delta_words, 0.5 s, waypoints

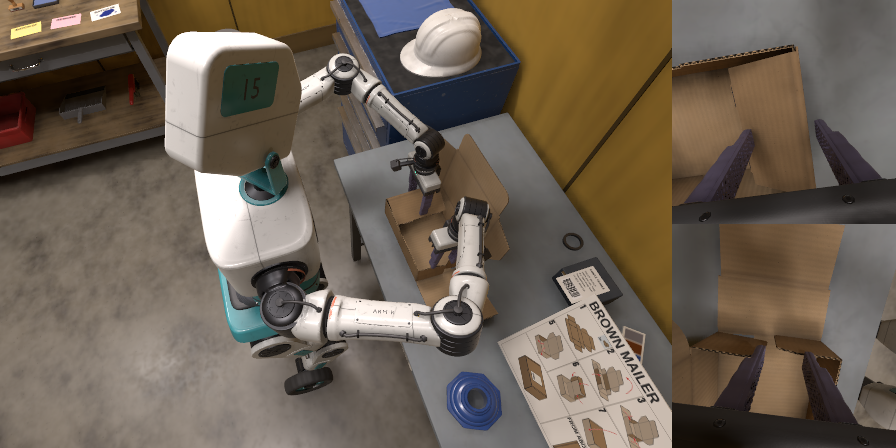R 242 1058 465, -8 100 -2, -96 -9 -28, 48. L 196 1078 682, 1 100 -1, -29 1 96, 78. Base. Camera 1928, -5 87 49, 100 6 0

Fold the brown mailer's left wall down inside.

R right 1 down 11 near 2 tipaway 0 open 2 L left 4 down 40 away 17 tipaway 1 close 32 B500500500
